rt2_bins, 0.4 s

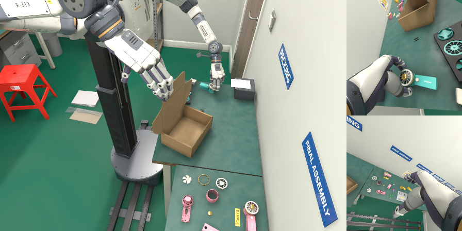R 379 -472 607, 0 0 -100, 100 0 0, 96, tips 15 -12 123, 21 106 124, 4 106 125, -13 107 122, -28 104 102. L 430 272 47, -1 0 -100, -50 87 1, 64, tips 15 -8 124, 24 -86 125, 6 -86 125, -10 -41 66, -22 -39 60. Base. Camera 594 -854 965, -24 64 -73, 93 36 1

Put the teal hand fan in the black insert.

0 128 128 128 128 128 128 0 128 128 128 128 128 128 128 128 128 128 128 128 128 128 128 128 128 127 128 128 128 111 128 124 128 128 133 128 128 132 128 128 128 128 128 128 128 128 128 128
